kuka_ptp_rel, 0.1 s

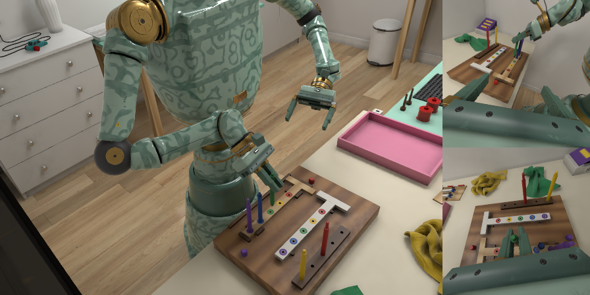R joints 25 42 -70 125 16 -87 -83, 396 -140 928, 72 9 -68, 13 -99 0, 11. L joints 0 57 -39 116 120 -35 106, 302 129 945, 22 -89 -39, -97 -24 0, 110. Torso joints 435. Base. Camera 799 -661 1588, -59 51 -62, 70 71 -9

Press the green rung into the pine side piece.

R: PTP_REL {A1 -0.21, A2 -0.08, A3 -0.49, A4 -1.21, A5 -1.23, A6 1.36, A7 0.19}
R: GRIP(0.0)
